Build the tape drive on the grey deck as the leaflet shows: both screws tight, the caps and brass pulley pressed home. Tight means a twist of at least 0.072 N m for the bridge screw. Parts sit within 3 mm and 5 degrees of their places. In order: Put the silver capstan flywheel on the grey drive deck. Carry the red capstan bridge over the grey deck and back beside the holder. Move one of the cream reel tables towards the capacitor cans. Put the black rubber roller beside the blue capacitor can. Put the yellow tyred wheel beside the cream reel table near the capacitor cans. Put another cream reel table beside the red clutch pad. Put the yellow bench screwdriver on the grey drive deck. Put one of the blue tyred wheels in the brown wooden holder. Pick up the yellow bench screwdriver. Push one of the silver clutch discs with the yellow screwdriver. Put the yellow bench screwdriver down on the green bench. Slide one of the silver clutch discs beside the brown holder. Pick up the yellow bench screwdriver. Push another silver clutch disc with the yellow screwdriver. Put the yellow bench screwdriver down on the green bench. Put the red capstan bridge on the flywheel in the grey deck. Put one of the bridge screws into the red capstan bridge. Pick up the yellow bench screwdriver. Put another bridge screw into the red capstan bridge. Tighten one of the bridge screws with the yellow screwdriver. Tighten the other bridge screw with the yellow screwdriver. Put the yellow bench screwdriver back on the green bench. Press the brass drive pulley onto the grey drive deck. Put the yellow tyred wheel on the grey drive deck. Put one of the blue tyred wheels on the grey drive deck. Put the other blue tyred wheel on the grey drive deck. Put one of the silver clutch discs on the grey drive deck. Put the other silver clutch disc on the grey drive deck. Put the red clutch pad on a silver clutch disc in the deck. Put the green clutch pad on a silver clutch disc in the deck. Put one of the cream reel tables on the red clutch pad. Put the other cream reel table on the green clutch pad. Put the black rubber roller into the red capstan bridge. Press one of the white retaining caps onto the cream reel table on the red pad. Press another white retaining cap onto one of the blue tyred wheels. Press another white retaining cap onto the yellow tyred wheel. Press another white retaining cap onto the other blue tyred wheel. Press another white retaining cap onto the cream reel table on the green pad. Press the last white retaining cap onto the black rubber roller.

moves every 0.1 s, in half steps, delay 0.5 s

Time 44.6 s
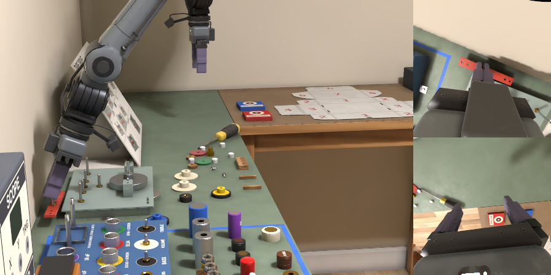C515 R493590756499600497486503599094e495489832 L419621571461591484470504595005e493499587

hold
L500502500500502500500
L503502501500510500500
L506500504500520500500
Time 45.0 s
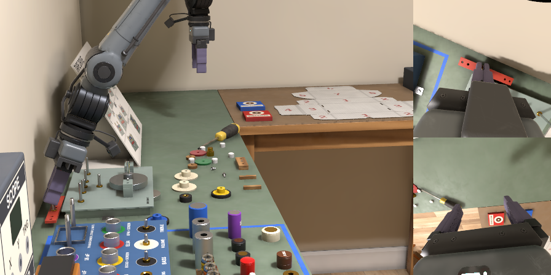C515 R493590756499600497486503599094e495489832 L419624572461591484469504595005e492501590

L506498504500524500500
L504500505500524500500
L501500508500524500500
L501500508500524500500
